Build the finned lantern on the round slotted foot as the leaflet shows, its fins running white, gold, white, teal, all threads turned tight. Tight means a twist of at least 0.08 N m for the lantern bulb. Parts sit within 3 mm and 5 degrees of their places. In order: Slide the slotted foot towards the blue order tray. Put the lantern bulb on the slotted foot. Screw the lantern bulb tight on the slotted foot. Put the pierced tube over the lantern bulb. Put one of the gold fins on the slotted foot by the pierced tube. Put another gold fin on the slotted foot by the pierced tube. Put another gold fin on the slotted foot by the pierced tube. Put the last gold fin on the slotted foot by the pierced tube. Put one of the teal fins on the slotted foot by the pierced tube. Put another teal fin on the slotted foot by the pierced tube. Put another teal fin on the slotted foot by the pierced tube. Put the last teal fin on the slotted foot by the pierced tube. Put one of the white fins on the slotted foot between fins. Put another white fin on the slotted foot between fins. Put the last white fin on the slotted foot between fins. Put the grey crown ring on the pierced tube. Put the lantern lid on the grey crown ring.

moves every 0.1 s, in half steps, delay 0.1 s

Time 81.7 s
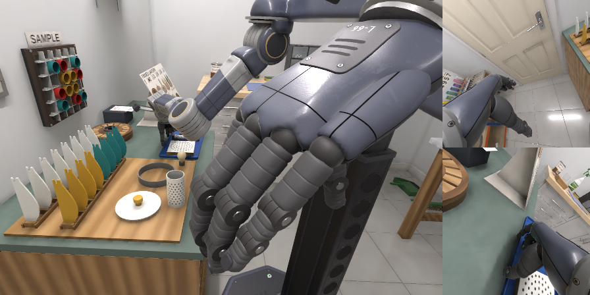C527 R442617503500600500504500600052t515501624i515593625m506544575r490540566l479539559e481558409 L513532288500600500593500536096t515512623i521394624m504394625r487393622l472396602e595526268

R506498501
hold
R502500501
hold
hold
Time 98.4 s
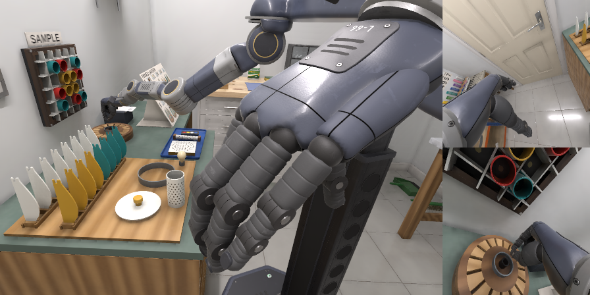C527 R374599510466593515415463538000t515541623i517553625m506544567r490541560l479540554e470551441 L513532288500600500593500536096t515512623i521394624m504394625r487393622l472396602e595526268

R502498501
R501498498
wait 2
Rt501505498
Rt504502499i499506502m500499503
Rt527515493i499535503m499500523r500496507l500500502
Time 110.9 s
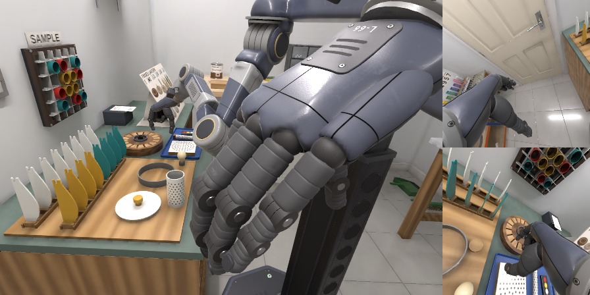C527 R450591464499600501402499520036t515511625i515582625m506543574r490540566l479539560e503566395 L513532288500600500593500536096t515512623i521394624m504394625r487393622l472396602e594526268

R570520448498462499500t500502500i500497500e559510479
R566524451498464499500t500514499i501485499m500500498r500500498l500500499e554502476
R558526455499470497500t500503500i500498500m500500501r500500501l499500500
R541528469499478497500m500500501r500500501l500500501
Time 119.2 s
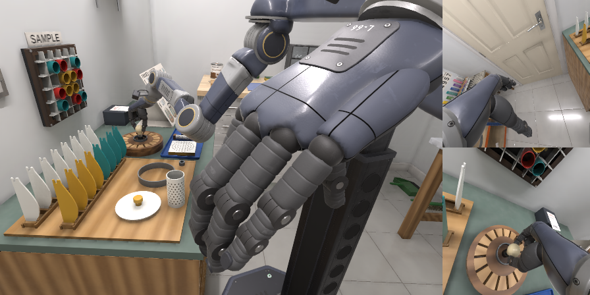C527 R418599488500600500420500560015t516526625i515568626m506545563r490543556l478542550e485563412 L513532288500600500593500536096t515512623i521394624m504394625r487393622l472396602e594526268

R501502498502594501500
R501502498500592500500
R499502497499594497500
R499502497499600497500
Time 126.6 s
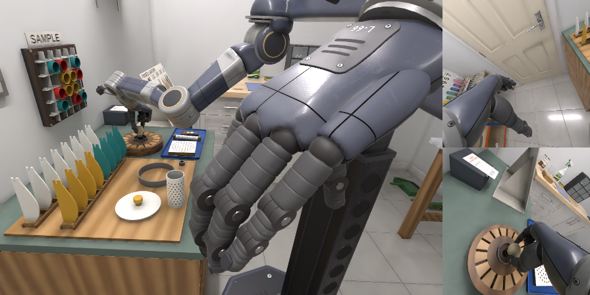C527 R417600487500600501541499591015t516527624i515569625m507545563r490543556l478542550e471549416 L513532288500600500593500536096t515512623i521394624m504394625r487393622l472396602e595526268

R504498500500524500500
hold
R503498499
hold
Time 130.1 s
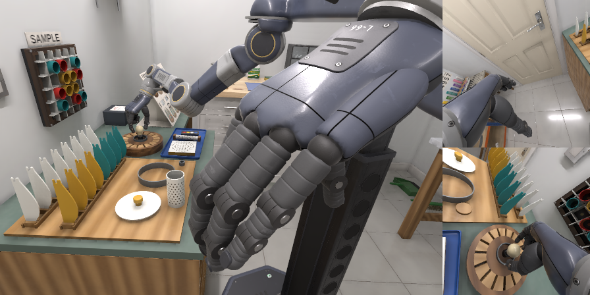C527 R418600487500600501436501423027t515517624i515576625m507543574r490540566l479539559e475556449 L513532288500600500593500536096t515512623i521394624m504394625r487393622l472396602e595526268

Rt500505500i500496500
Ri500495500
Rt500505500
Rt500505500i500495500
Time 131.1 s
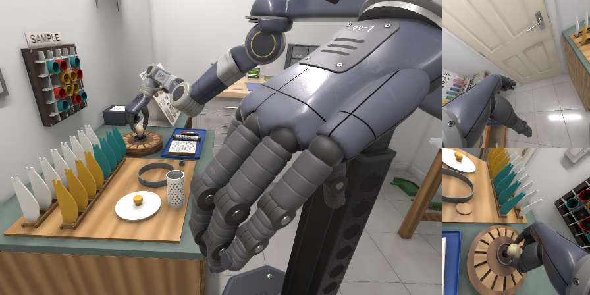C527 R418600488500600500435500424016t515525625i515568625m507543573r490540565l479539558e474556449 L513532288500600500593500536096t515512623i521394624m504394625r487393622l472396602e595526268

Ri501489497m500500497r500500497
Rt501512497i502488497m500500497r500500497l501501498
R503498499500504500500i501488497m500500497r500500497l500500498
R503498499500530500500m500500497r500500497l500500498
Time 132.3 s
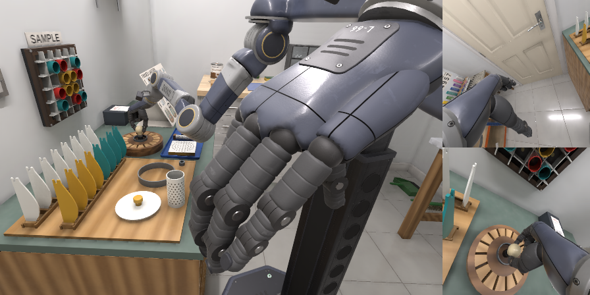C527 R418600487500600500415500552015t514526624i515568625m507544564r490541557l478541552e485565415 L513532288500600500593500536096t515512623i521394624m504394625r487393622l472396602e594526268

R503500499500596500500m500501499r500501499l500501499
R503500499500596500500
R501500498501596498500
R501502498499598497500
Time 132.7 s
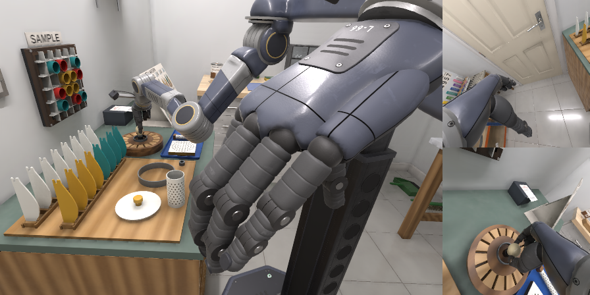C527 R418600487499600499463500593015t515526624i515569625m507545563r490542556l478542551e483560408 L513532288500600500593500536096t515512623i521394624m504394625r487393622l472396602e594526268

R501502498499600497500
R502500501501596498500
R502500501501584498500
R503498499501556498500
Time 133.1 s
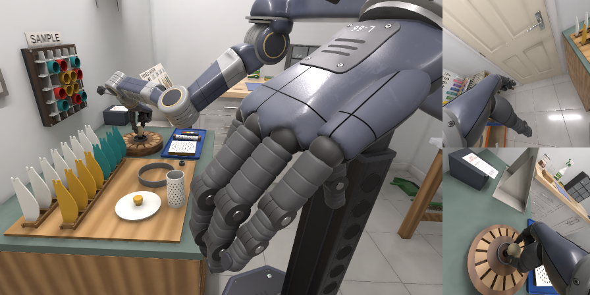C527 R418600487499600501535500594015t515526624i515569625m507545563r490542556l478542551e473551413 L513532288500600500593500536096t515512623i521394624m504394625r487393622l472396602e595526268

R503498499499524497500
hold
hold
Rt500507498i501491498r500501500
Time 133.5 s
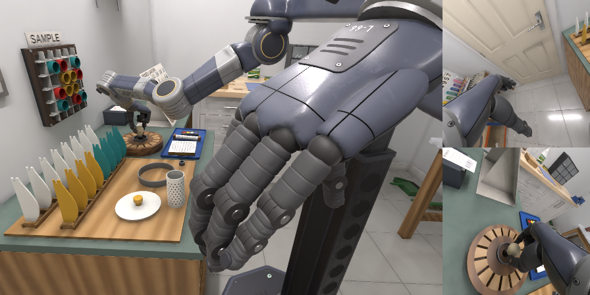C527 R418600487501600501551499586015t516526624i515568625m507545563r490542556l478542551e469547418 L513532288500600500593500536096t515512623i521394624m504394625r487393622l472396602e595526268

Rt500502500i500497500r500501500
Rt500499500i500501500r500499500
Rt500498500i500502500r500499500
Rt499497500i500503500
Rt499495500i500504500m500500501
Rt499494500i500505500m500499505r500498503l500499501
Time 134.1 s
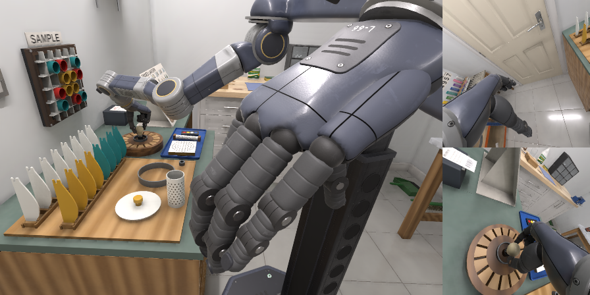C527 R418600487501600500551499586021t515523624i515572626m507545563r490542556l478542551e469547418 L513532288500600500593500536096t515512623i521394624m504394625r487393622l472396602e595526268

Rm500498507r500499506l501498505
Rt500497500m500498508r500499505l500498504
Rm499500506l501498506
R502498501499492502500m499501504r500500502
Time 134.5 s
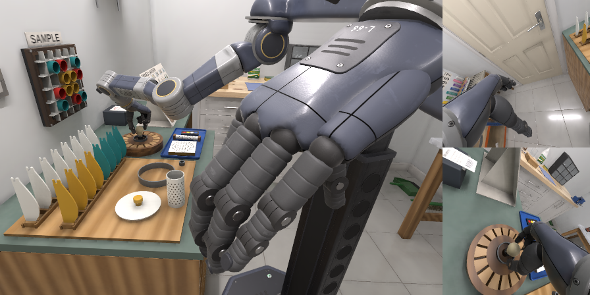C527 R418600487501600500550499586026t515518624i515576626m507543572r490540562l478540555e469547418 L513532288500600500593500536096t515512623i521394624m504394625r487393622l472396602e595526268

R502500501499466502500r500500502l501500504e520514470
R502502501500438500500r500500502l500500502
R502500501500416500500m500500501r500500502
R503498499500406500500r500500502
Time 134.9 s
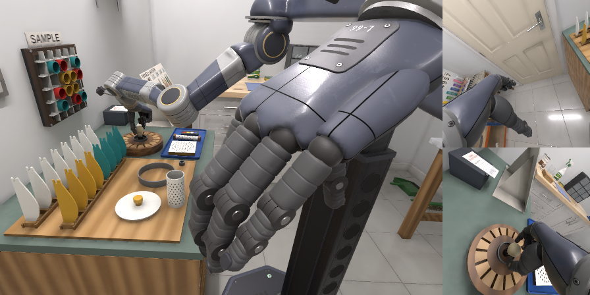C527 R418600487500600499510500600027t515518624i515577626m506544573r490540564l479539559e476553410 L513532288500600500593500536096t515512623i521394624m504394625r487393622l472396602e595526268

R503496502502404501500e554554487
R502498504502404501500
R501500503500404500500r500500501
R502500501500404500500
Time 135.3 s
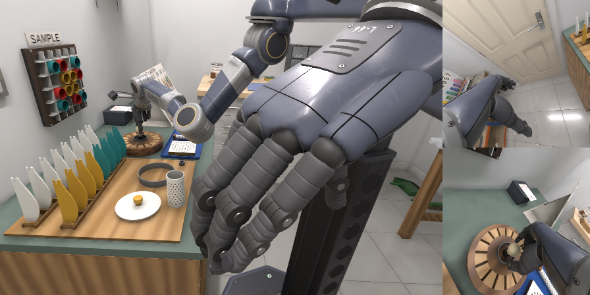C527 R418600487501600500441500580027t515518624i515577626m506544574r490540566l479539559e485563410 L513532288500600500593500536096t515512623i521394624m504394625r487393622l472396602e594526268

R502500501500402500500
R500500500498398499500
R502500501497396501500
R502502501497394501500
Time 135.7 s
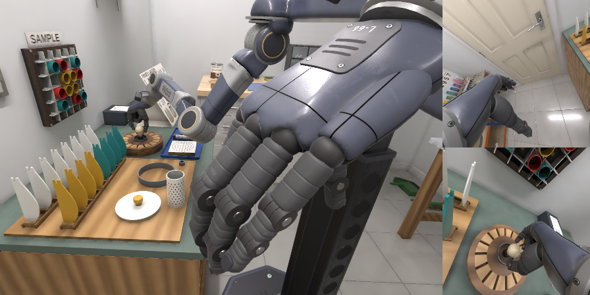C527 R418600487501600501404500526027t515518624i515577626m506544574r490540566l479539559e486566419 L513532288500600500593500536096t515512623i521394624m504394625r487393622l472396602e594526268

R502502501498394499500e458472587
R502500501498394499500
R502498501497404501500
R503498502498418499500
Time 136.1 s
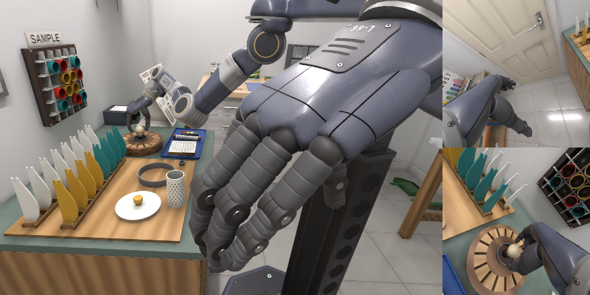C527 R417600487500600501418501443027t515518624i515577626m506544574r490540566l479539559e477560442 L512532288500600500593500536096t515512623i521394624m504394625r487393622l472396602e595526268

R504498500498444499500
R504498500498476499500
hold
hold
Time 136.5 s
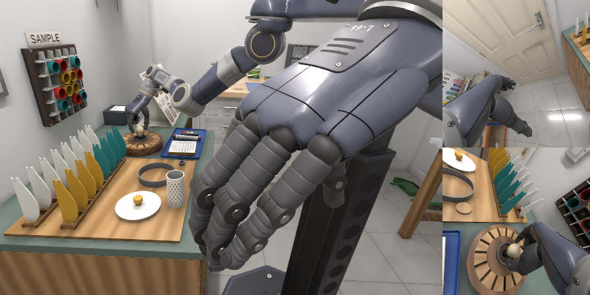C527 R418600487500600501436501424027t515518624i515577626m506544574r490540566l479539559e475556449 L513532288500600500593500536096t515512623i521394624m504394625r487393622l472396602e595526268

Rt500501500i500499500
Rt500505500i500494500
hold
Rt500504500i500494500
Rt500504500i500494500
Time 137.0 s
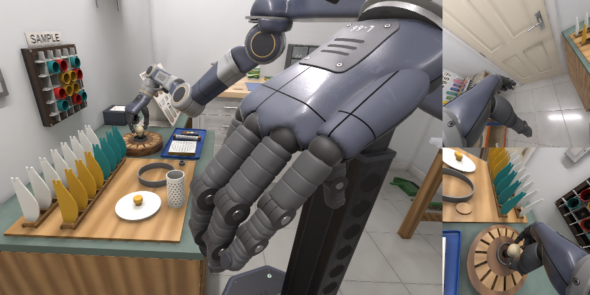C527 R418600487500600501435501424021t515522624i515572626m506544574r490540566l479539559e475556449 L513532288500600500593500536096t515512623i521394624m504394625r487393622l472396602e595526268

Ri500494500
Rt500504500i500494500
Rt500501500i500497499
Rt500506499i501493498m500500499r500500499l500500499
Rt501510498i502489497m500500497r500500497l501500497
Rt501512497i502488497
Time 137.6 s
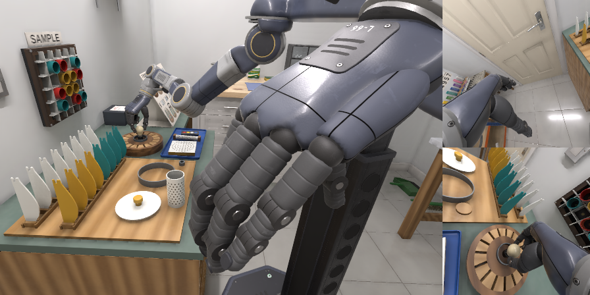C527 R418600487500600501435501424016t515524624i515567625m506544573r490540565l479539558e475556449 L513532288500600500593500536096t515512623i521394624m504394625r487393622l472396602e595526268

Rt501512497i501488497m500500497r500500497l501501497
Rm500500497r500500497l501501497
R503498499500518500500m500500497
R502498501500550500500m500500497r500500497l500500498e508520454
R503498499500576500500
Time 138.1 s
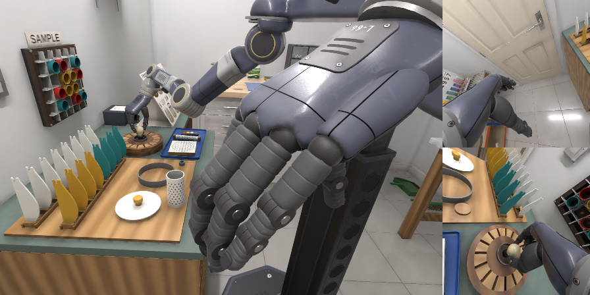C527 R418600487500600500427501431015t515525624i515567625m506544568r491540561l480540554e476559445 L513532288500600500593500536096t515512623i521394624m504394625r487393622l472396602e595526268

R503498499500594500500m500500497r500500497l500500498
R503500499500602500500
R503500499502604501500m500500497r499501498l500501498e537526413
R503500499502604501500
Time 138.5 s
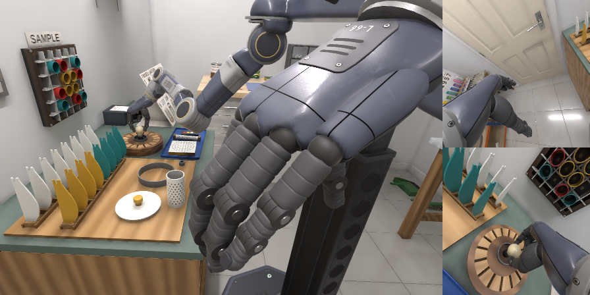C527 R418600487500600500400500497015t515525624i515567625m506544565r491540558l479540552e483566426 L513532288500600500593500536096t515512623i521394624m504394625r487393622l472396602e594526268

R503500499500604500500
R503500499501602498500i502487497m500501499r500501499l500501499e509486433
R503500499501598498500
R503500499501594498500
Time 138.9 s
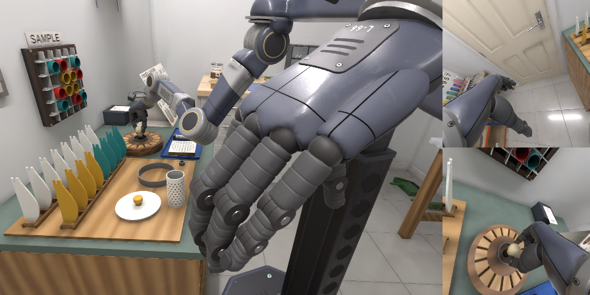C527 R418600487500600500427500569015t515526624i515568626m506544563r490541557l478541551e486564412 L512532288500600500593500536096t515512623i521394624m504394625r487393622l472396602e595526268

R501500498501594498500t501510498r500502499
R501502498501596498500
R501502498499600497500
R501500498499600497500
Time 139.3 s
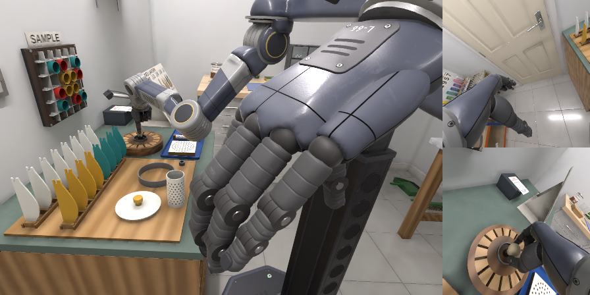C527 R418600488499600500492500600015t515526624i515568626m506545563r490543556l478542550e478556410 L513532288500600500593500536096t515512623i521394624m504394625r487393622l472396602e595526268

R501500498501588498500
R503498499501568498500
R503498499498536499500
R503498499498510499500
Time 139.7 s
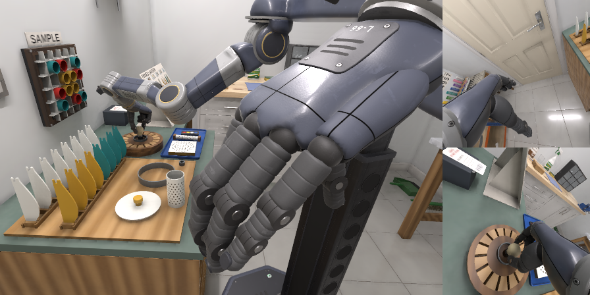C527 R418600488500600501546499589015t516526624i515568626m506545563r490543556l478542550e470549417 L512532288500600500593500536096t515512623i521394624m504394625r487393622l472396602e595526268

hold
R501498498500500500500
hold
hold
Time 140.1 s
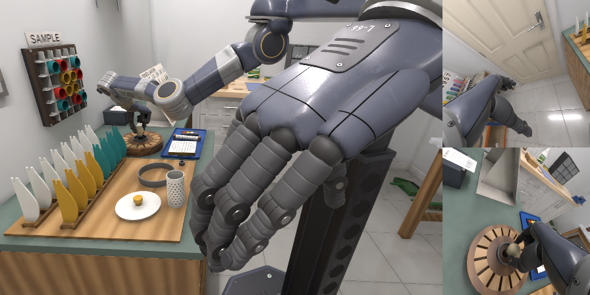C527 R418600488500600501551499586016t516525624i515568626m506545563r490543556l478542550e469548419 L513532288500600500593500536096t515512623i521394624m504394625r487393622l472396602e595526268

Rt499506499i501491498
Rt500502500i500498500
Rt500499500i500501500
Rt500498500i500502500
Rt500496500i500503500
Rt500494500i500506500m500500501r500500501l500500501
Ri500507499m500499505r500498504l501497503
Rt499496500i500505499m500498507r500499504l500499504
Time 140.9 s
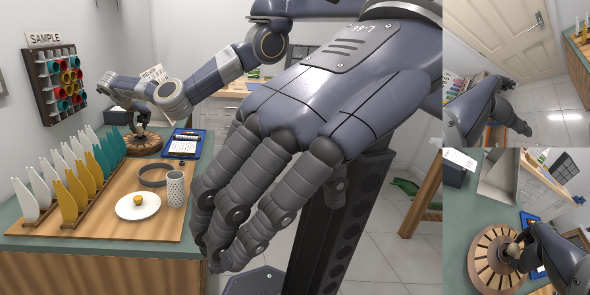C527 R418600487500600501550499586024t516520624i515574626m506545564r490543556l478542551e469548419 L513532288500600500593500536096t515512623i521394624m504394625r487393622l472396602e595526268

Ri500501500m500499507r500498506l501498504
Rm500500506r500499505l500500505
R502500501500490500500i500499500r500500504
R502500501500462500500r500500502l500500503e519518472
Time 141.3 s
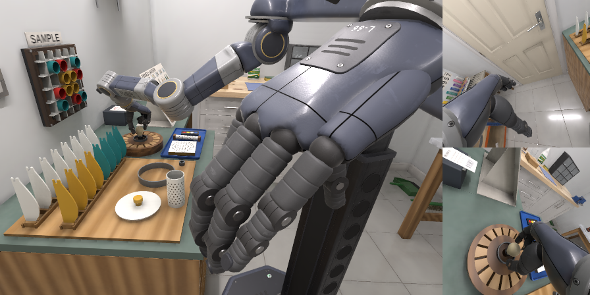C527 R418600487500600501549499587027t515518624i515577626m506543572r490540563l479539557e470548418 L513532288500600500593500536096t515512623i521394624m504394625r487393622l472396602e595526268

R502500501498434499500m500500501r500500502
R503500499498414499500l500500501
R504500500500402500500m500500501l500500501
R503498502502402501500
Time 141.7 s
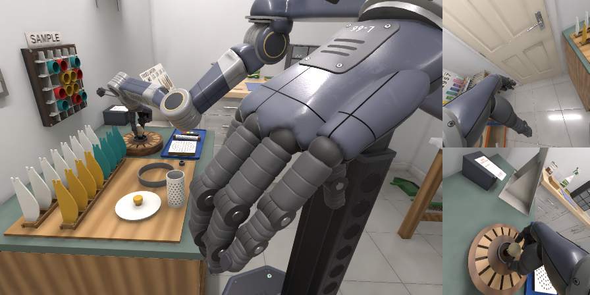C527 R417601487501600499498501600027t515518624i515576625m506543574r490541565l478539559e480557409 L513532288500600500593500536096t515512623i521394624m504394625r487393622l472396602e595526268

R502498504502408501500
R501500503500410500500
R501500503500408500500
R502500501500404500500e501518547
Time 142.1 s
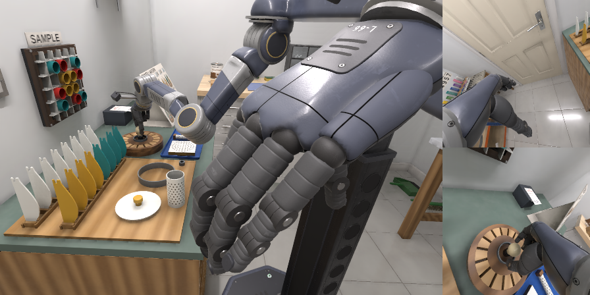C527 R418600487501600501433500574027t515518624i515576625m506543574r490541566l478539559e486564413 L513532288500600500593500536096t515512623i521394624m504394625r487393622l472396602e595526268

R502500501498400499500
R502500501497396501500
R502502501497394501500e466488582
R502500501497394501500
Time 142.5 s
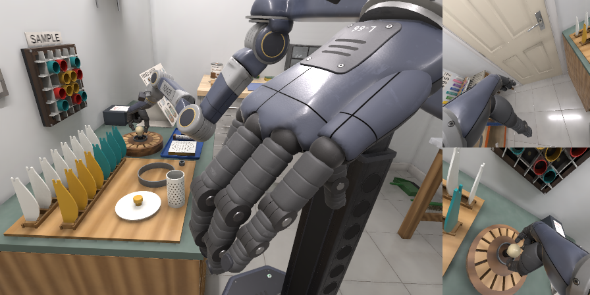C527 R418600487500600501400500506027t515518624i515576625m506543574r490541566l478539559e482565428 L513532288500600500593500536096t515512623i521394624m504394625r487393622l472396602e595526268

R502500501498396499500
R504500500498404499500
R504498500498416499500
R503498502498444499500
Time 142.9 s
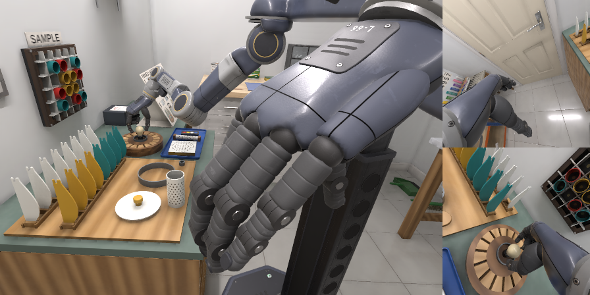C527 R417600487500600501423501436027t515518624i515576625m506543574r490541566l478539559e476558446 L513532288500600500593500536096t515512623i521394624m504394625r487393622l472396602e595526268

R503498502498476499500
hold
hold
Rt500501500i500499500
